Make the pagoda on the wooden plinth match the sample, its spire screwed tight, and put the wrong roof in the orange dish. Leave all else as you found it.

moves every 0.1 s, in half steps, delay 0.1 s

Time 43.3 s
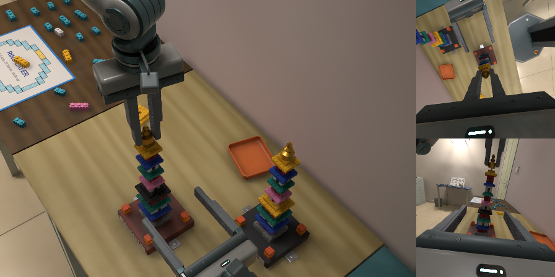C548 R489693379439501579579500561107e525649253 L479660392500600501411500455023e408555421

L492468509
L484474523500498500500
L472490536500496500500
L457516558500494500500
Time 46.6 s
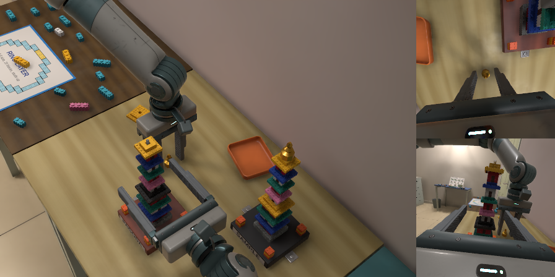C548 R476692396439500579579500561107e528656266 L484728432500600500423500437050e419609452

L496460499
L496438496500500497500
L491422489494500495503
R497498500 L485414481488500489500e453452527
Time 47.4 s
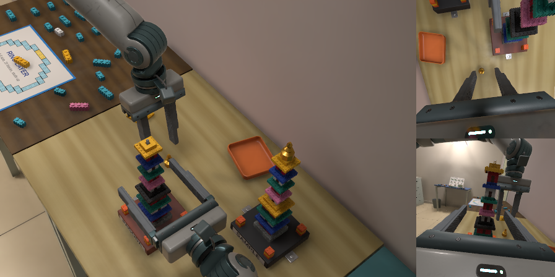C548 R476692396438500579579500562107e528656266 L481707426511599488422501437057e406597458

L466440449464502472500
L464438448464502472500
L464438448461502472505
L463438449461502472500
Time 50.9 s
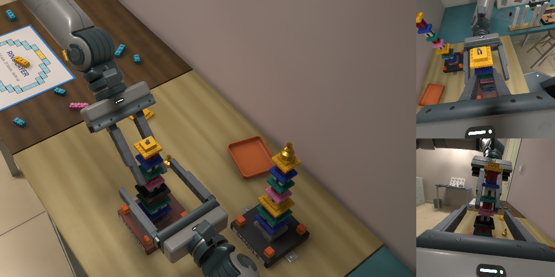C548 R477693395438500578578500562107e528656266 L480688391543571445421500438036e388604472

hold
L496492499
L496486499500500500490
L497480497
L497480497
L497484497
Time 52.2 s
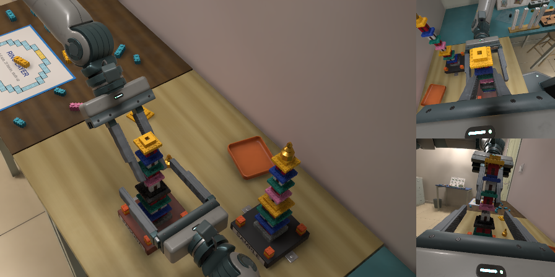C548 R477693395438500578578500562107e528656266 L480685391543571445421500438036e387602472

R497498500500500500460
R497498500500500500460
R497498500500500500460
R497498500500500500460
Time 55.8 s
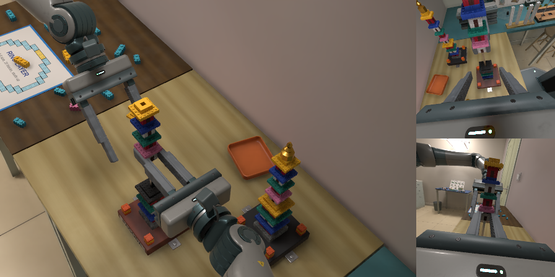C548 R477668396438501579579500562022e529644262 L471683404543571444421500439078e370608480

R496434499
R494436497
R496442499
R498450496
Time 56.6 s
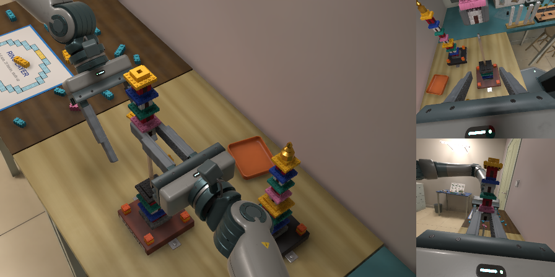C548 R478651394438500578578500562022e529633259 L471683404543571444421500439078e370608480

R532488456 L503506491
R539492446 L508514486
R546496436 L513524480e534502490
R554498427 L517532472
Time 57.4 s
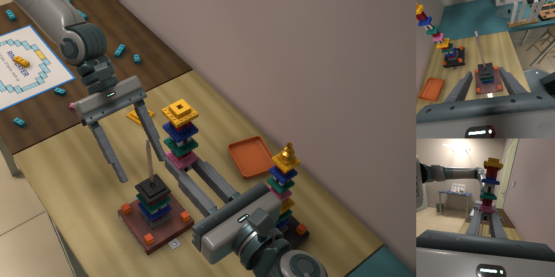C548 R495649372438500578578500562022e520630239 L476691397543571444421500439078e380608477

R554498424 L517524475
R547498435 L513518480
R542496443 L511512483
R534498455 L507508487
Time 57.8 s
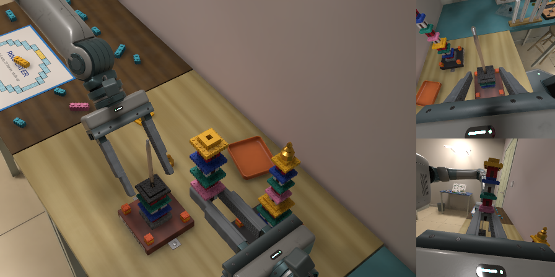C548 R505649359438500578578500562022e514631230 L479696392543571444421500439078e387609474

R526498464 L503504491
R516498474
R511496483 L499498499
L499498499
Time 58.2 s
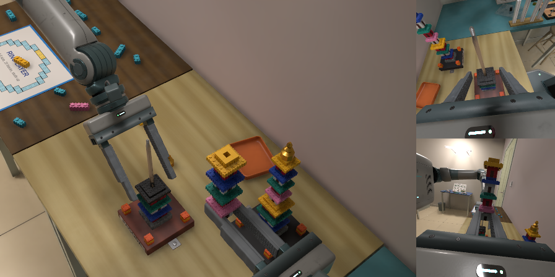C548 R510649353438500578578500562022e512631227 L480697391543571444421500439078e390609473

hold
R497498500
R497498500
hold
L497498500500500500463
hold
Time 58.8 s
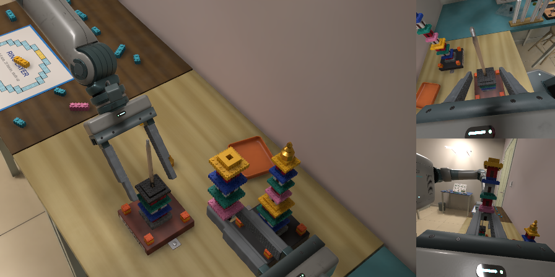C548 R510649352438500578578500562022e511631226 L480697391543571444421500439078e390609472

hold
hold
L496496499
L496490499
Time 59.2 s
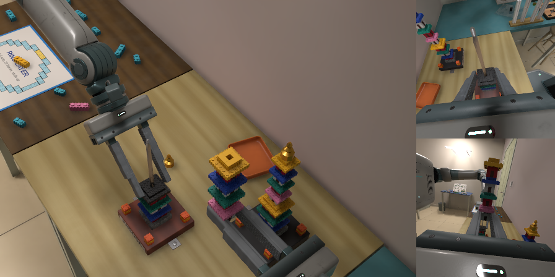C548 R510649352438500578578500562022e511631226 L480697391543571444421500439051e390609473

L496478499
L496458499
L496438499
L496418499
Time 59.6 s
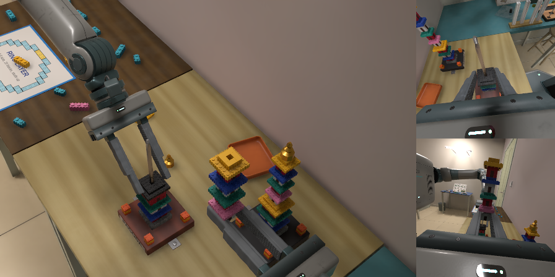C548 R510649352438500578578500562022e511631226 L480692391543571444421500439051e389607473

L496406499
L496398499
L496396499
L496396499
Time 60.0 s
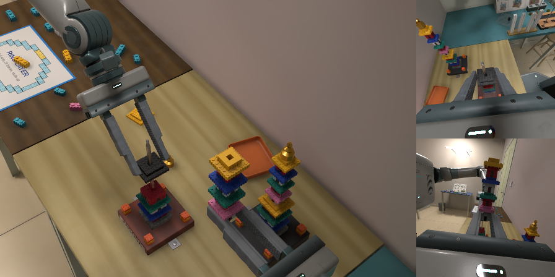C548 R510649352438500578578500562022e511631226 L480677391543571444421500439051e385601473

L497396500e480454492
L500400500
L506408505500498500500
L520432516500494500500
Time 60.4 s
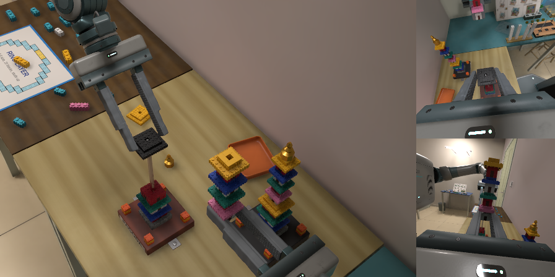C548 R510649352438500578578500562022e511631226 L480659391543571444421500439051e381593472

L538464533500490500500
L557506547499486499500
L572540558499482499500
L579570565500478500500
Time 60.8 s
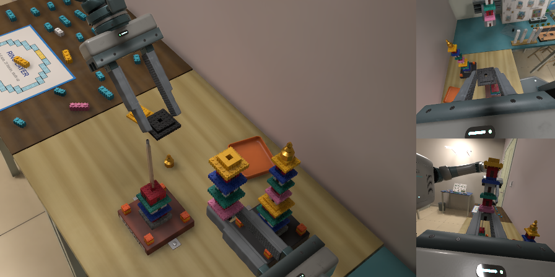C548 R510649352438500578578500562022e511631226 L488654397546571447425500434051e381590471

L580584566501476499500
L579590568501476499500e551542490
L577592566501476499500
L579594568501476499500
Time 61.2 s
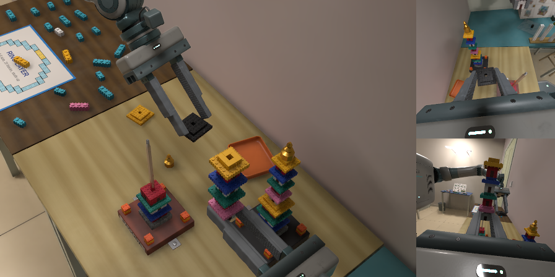C548 R510649352438500578578500562022e511631226 L502669408553571453434499425051e389598470

L577596566501476499500
L577596566501476499500
L579594568501476499500
L577594566501476499500
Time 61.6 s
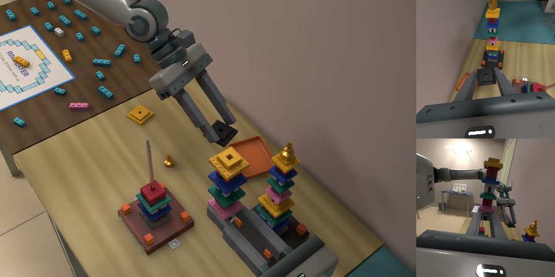C548 R510649352438500578578500562022e511631226 L516686420558571461445499417051e398608468

L579592565501476499500
L572586561501478499500
L561574554501480499500
L545554539503484497500
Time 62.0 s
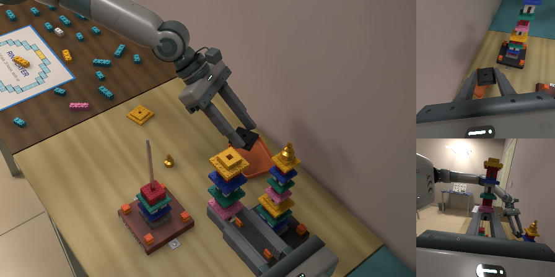C548 R510649352438500578578500562022e511631226 L530702431563571468456499410051e407622464

L529536527503488497500
L515516514
L505506507
L499500501
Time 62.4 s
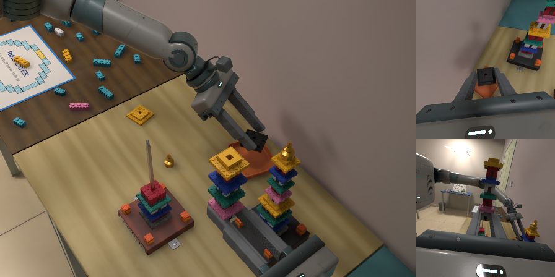C548 R510649352438500578578500562022e511631226 L535708435565571473462500408051e412629461

hold
hold
L497504500e508504494
L497512500e505512494
L499526499e510528493
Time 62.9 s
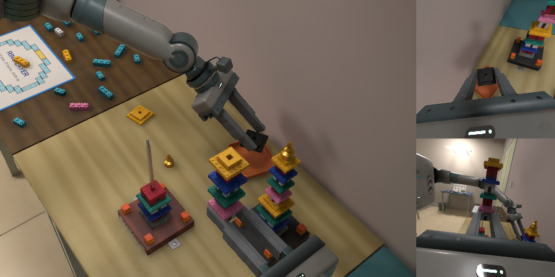C548 R510649352438500578578500562022e511631226 L535709436565571473462500408051e412629460

L497538500e507536493
L497550500
L497556500
L497554500
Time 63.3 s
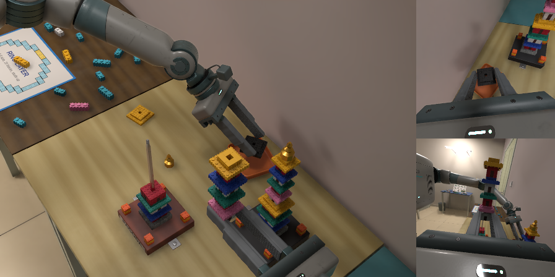C548 R510649352438500578578500562022e511631226 L536715436565571473462500408051e413633459

L497546500
L497532500
L496524499
L499512499
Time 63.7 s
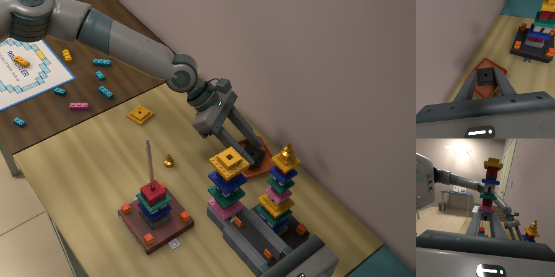C548 R510649352438500578578500562022e511631226 L536724436565571473462500408051e413641458

L497508500500500500510
L499502499500500500508
hold
hold
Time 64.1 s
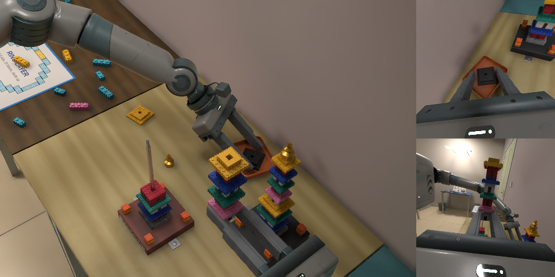C548 R510649352438500578578500562022e511631226 L536726436565571473462500408060e413643458

hold
L496496499
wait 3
L497484500
L496470502
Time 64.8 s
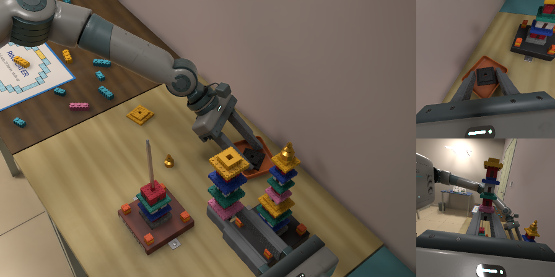C548 R510649352438500578578500562022e511631226 L536726436565571473462500408059e414643458

L490450505
L478440509500502500503
L455438519500504500500
L432448532500506500503
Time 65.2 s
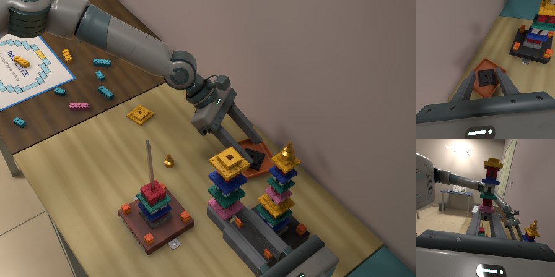C548 R510649352438500578578500562022e511631226 L535719436565571473462501408062e412637460

L408466543500510500500e419478558
L389484552500512500503e406498563
L379496557499514501500e391512562
L375500558497514500504e386522558
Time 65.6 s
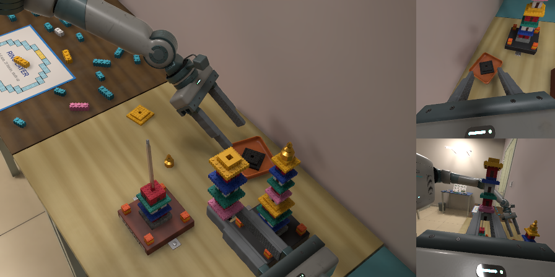C548 R510649352438500578578500562022e511631226 L521713443564571471458501409068e399631470

L375502558497512500500e384524551
L372504559500512500503
L375502558500512500500
L373502560500514500503
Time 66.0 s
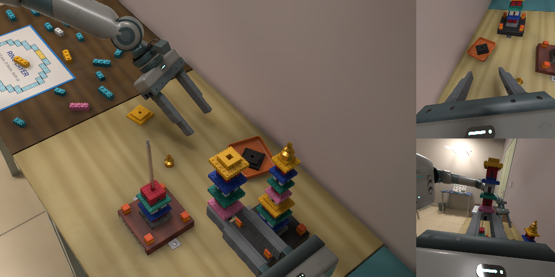C548 R510649352438500578578500562022e511631226 L499713454562571466451500413075e378634479

L373502560499514501500
L376502560500514500503
L386502552500512500500e406516511
L400502546500510500500e421512506
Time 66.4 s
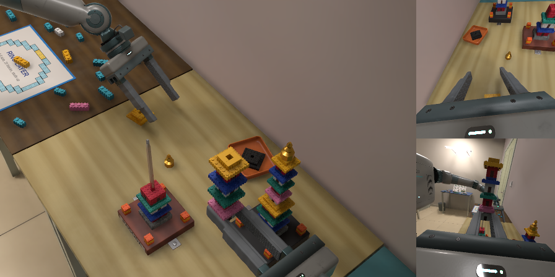C548 R510649352438500578578500562022e511631226 L478714464559571461444501417081e357638484

L425502534499508501500e443506502
L449500523e466506501
L472498512e486504501
L487498505500502500500e497502500
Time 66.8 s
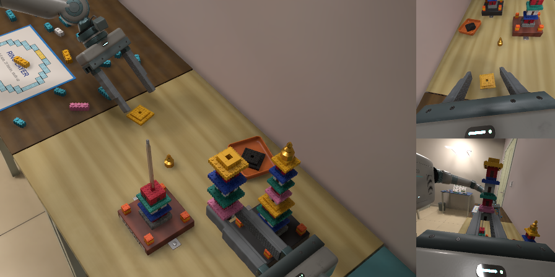C548 R510649352438500578578500562022e511631226 L463715471557571458440500420081e345639485

hold
hold
hold
hold
hold
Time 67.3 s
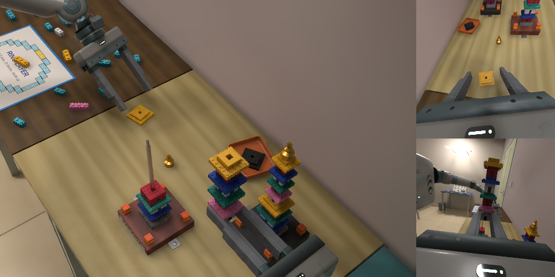C548 R510649352438500578578500562022e511631226 L462715472556571458440500420081e344639485

L501504499
L503512497
L506524497
L507534495500500500494
L508540494
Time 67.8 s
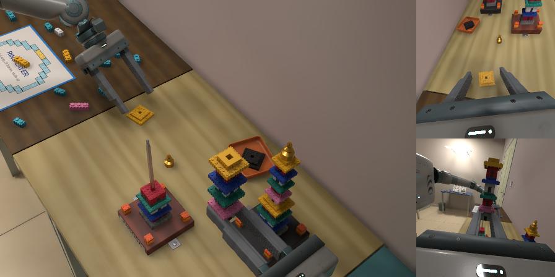C548 R510649352438500578578500562022e511631226 L463717471556571458440500420081e345641485

L507542495500500500493
L504538496
L500530497
L499518499
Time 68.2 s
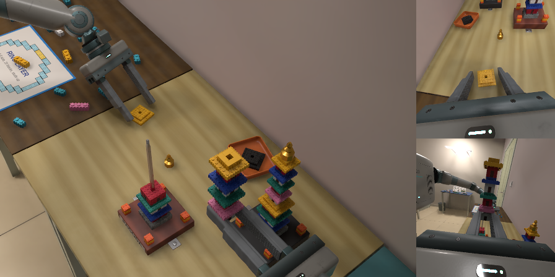C548 R510649352438500578578500562022e511631226 L464725471556571457439500420070e348645484

L497510500
hold
L499502499500500500497
L499500499500500500497
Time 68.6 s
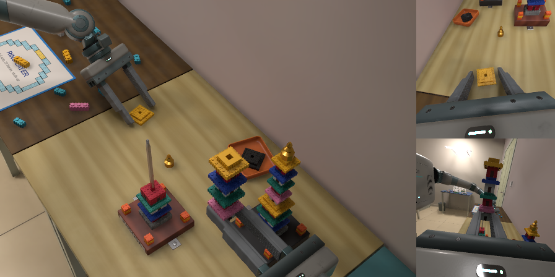C548 R510649352438500578578500562022e511631226 L464727471556571457440500420070e348647484

L499498499500500500473
hold
hold
L497498500
hold
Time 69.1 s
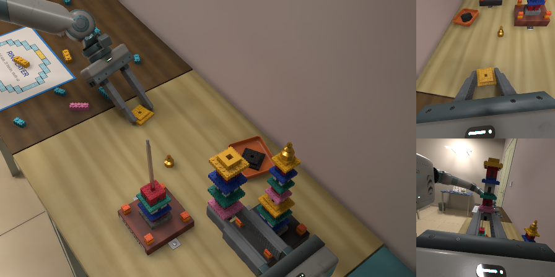C548 R510649352438500578578500562022e511631226 L464727471556571457440500420051e349647484

hold
L499486499
L498472496
L501448487
L502430474500502500500e497454506
L507412454500504500500e497442506
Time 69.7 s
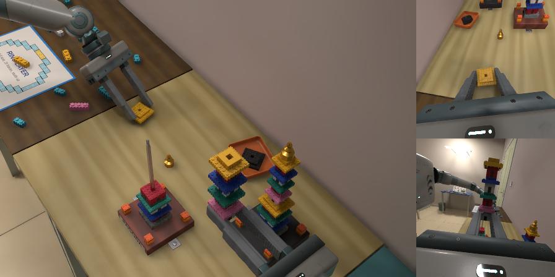C548 R510649352438500578578500562022e511631226 L464723470556571458440500420051e348645484

L510402436500508500500e509438505
L515400416500510500500e516438504
Re504500504 L516402406499510499500e521440501
L519402400499510499500
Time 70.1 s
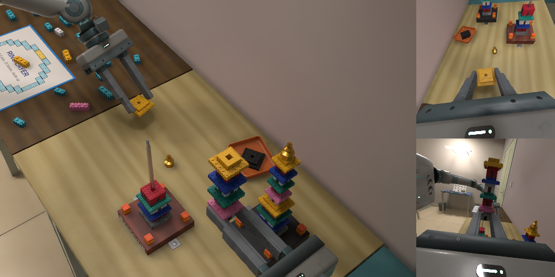C548 R510649352438500578578500562022e511631226 L466707460555571456437500422051e348634485

L517404399499510499500
L517406399500510500500
L517406399500510500500
L519404400500510500500
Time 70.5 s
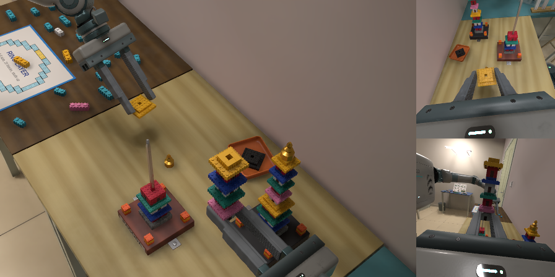C548 R510649352438500578578500562022e511631226 L470691443552571453433500426051e352623485

L517404399499512499500e546436486
L517404399499512499500
L516404400499510499500
L517406399500510500500
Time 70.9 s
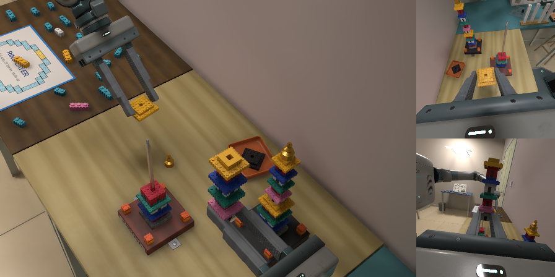C548 R510649352438500578578500562022e511631226 L474675425549571450428501430051e360611482

L517406399500510500500
L517414396499510501500
L517422396499510499500
L516446406499508499500e557456468
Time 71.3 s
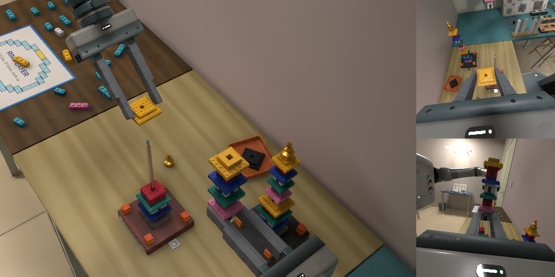C548 R510649352438500578578500562022e511631226 L477659407546571447424500435051e369599478

L514470420499508499500e551466471
L508498445e540484480
L502516466e528502490
L498520485
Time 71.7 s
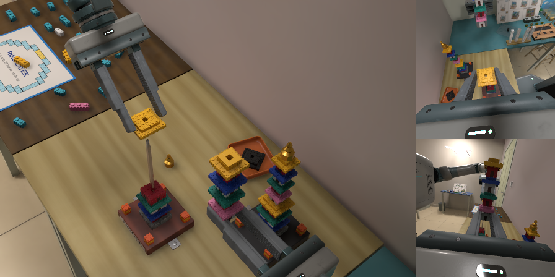C548 R510649352438500578578500562022e511631226 L480652393543571445421500438051e378592472

L497518494
L499510499
hold
L497500500
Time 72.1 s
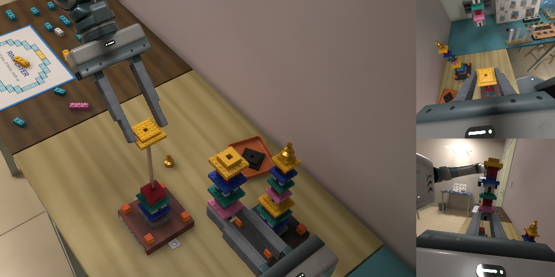C548 R510649352438500578578500562022e511631226 L480656391543571444421500439051e380593472

hold
hold
hold
L497504500
L497508500
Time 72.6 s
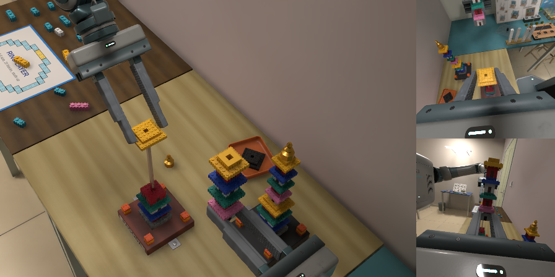C548 R510649352438500578578500562022e511631226 L480656391543571444421500439051e380593472

L497512500
L497512500
L496512499
L496512499
